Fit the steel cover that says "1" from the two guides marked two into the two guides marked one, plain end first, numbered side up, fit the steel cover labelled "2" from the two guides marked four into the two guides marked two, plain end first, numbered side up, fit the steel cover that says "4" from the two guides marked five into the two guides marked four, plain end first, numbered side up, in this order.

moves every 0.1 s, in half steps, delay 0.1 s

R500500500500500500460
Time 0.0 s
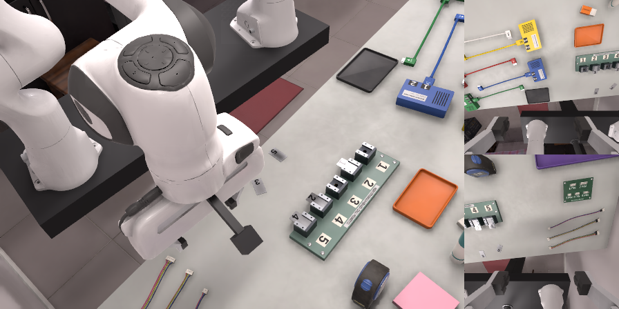C550 R478634330500600500424500435080e393547407 L595612428500600500424500435080e524546524

R506502508500500500460
R519508521499498498460
R536514538497498497500
R547518552495498497474
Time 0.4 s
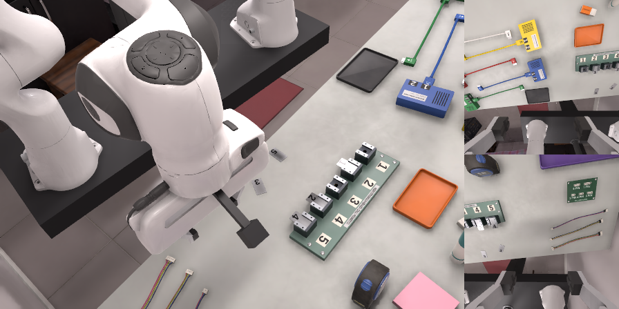C550 R481635333501600499425500434052e393547407 L595612428500600500424500435080e524546524

R556520563493496495500
R562522571495494494500
R566526572495494494500
R566526572493496495500
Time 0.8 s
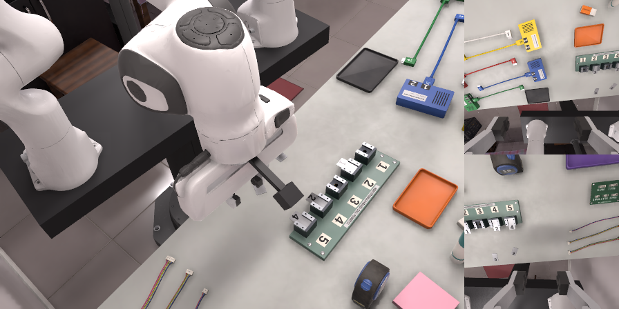C550 R493640348505600496426500432037e395547409 L595612427500600500424500435080e524546524

R565526571495496494500
R565528571495496494500
R565530571495496494500
R565532574494494492500
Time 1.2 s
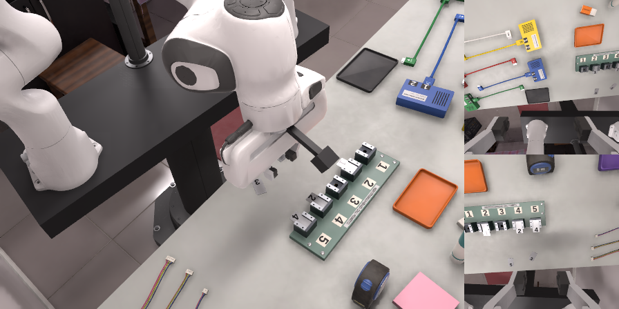C550 R508646364509599491428500430037e401549409 L595612428500600500424500435080e524546524

R565532571494494492500
R564534569495496494500
R562538568495496494500
R561542566494494492500
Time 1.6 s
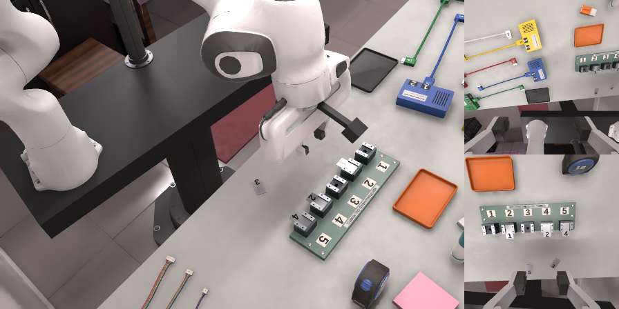C550 R520653378513598488430500428037e410552409 L595612428500600500424500435080e524546524

R555544561494494492500
R546544550495496494500
R533540535496498495500
R519538521497498497500
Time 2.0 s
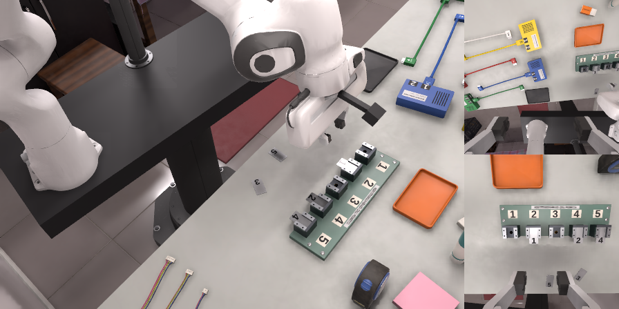C550 R533663392518597484433500426037e420558409 L595612428500600500424500435080e524546524

R509526508
R504514502499498498500
hold
hold
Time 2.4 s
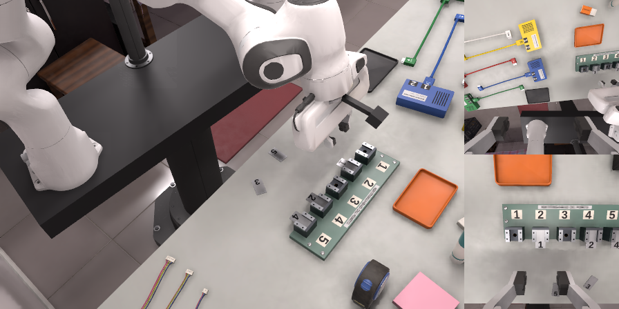C550 R536668394519597483434500425037e425561409 L595612428500600500424500435080e524546524

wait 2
R500502500
R502510499
R502522499500502500500
R503538497
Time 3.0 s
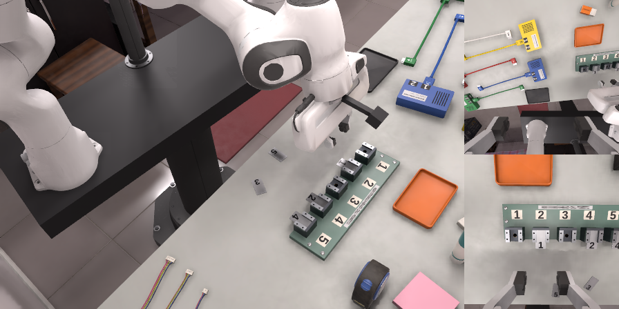C550 R536669394519597483434500425037e425561409 L595612428500600500424500435080e524546524

R505550496
R505556496
R503556497
R506550498
